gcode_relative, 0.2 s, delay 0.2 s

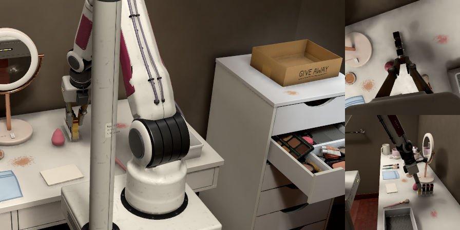R 546 31 77, 34 -3 -94, -8 -100 0, 18. Camera -997 538 997, 77 -43 -48, -44 -89 8

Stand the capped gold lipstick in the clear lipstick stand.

G91 G1 X0.0 Y0.0 Z0.0 A0.0 B0.0 C0.0 S50.5
